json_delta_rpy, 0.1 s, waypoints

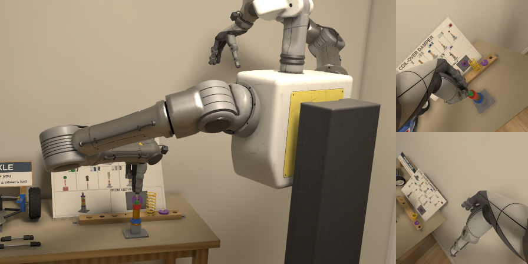R 524 -203 584, 0 0 -100, 100 0 0, 104, tips 9 -10 133, 25 112 135, 7 113 135, -11 113 131. L 548 129 165, 0 2 -100, -86 51 1, 3, tips 17 -42 134, 26 -62 135, 6 -59 135, -11 -44 69. Base. Camera -839 1092 734, 74 -64 -21, -65 -76 6

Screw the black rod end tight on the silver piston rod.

{"right": {"position": {"x": 1.0, "y": -0.9, "z": -0.5}, "thumb": {"thumb_x": 0.0, "thumb_y": 0.1, "thumb_z": 0.0}}, "left": {"position": {"x": 1.5, "y": 0.7, "z": -1.7}, "rotation": {"roll": -0.9, "pitch": 0.0, "yaw": -27.5}, "grip": 0.00, "thumb": {"thumb_x": 1.0, "thumb_y": -15.5, "thumb_z": -5.9}, "index": {"index_x": -1.8, "index_y": 10.0, "index_z": -2.9}, "middle": {"middle_x": -0.2, "middle_y": 6.7, "middle_z": -3.4}, "ring": {"ring_x": 0.0, "ring_y": 0.0, "ring_z": -3.0}}, "base": {"forward": 0.8, "left": 0.4, "turn_left": 0.0}}
